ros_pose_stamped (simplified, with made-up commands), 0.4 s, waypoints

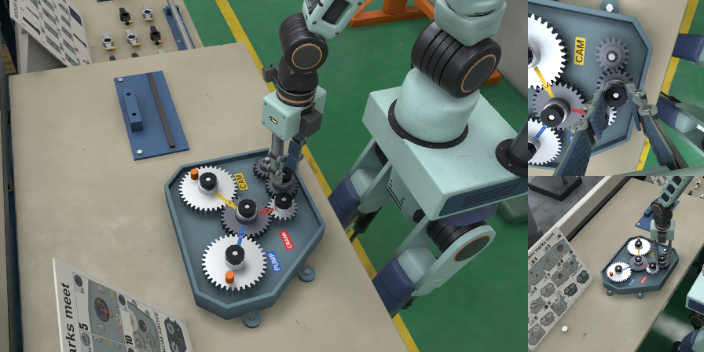R 299 -32 101, 0 0 -100, -91 -41 1, 32. Base. Camera 605 551 828, -27 -60 -75, -94 34 7
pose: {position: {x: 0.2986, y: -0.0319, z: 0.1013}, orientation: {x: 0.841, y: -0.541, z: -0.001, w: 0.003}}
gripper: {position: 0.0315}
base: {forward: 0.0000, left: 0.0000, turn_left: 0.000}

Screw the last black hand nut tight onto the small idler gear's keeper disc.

pose: {position: {x: 0.2986, y: -0.0318, z: 0.1014}, orientation: {x: 0.841, y: -0.541, z: 0.000, w: 0.002}}
gripper: {position: 0.0182}
